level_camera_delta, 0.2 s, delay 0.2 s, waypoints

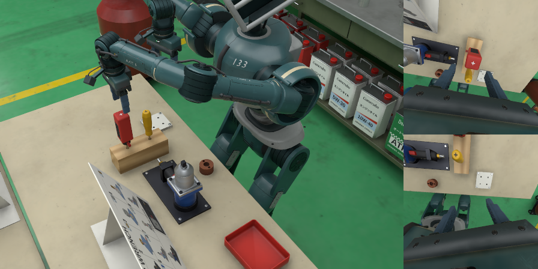R -125 859 1253, 0 100 0, -76 0 65, 68. L -256 887 1103, 3 100 3, -52 0 85, 66. Base. Camera 1163, 0 68 73, 100 1 0

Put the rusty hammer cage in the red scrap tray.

R516531477501489500500 L528489469500500500500 B499500500
